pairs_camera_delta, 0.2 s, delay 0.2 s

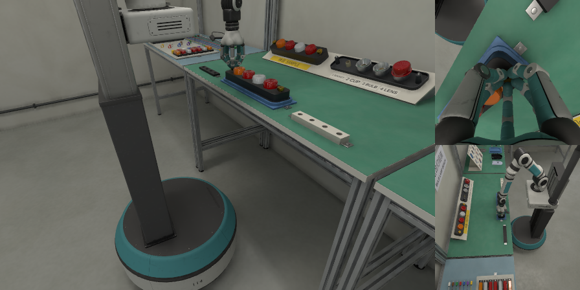R 73 -374 1130, 6 85 53, 97 -17 17, 12, tips 0 -13 144, 14 -6 144, 9 11 145, -8 12 145, -14 -5 144. Base. Camera 1167, -6 -84 -53

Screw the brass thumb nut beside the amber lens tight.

position x=-1 y=+4 z=+2 rotation rx=+2.7 ry=+41.1 rz=+25.9 grip=-12 thumb thumb_x=+0 thumb_y=+1 thumb_z=+0 index index_x=-6 index_y=+4 index_z=-4 middle middle_x=-5 middle_y=-5 middle_z=-4 ring ring_x=+4 ring_y=-7 ring_z=-4 little little_x=+5 little_y=+3 little_z=-4 | base forward=+0 left=+0 turn_left=+0.0
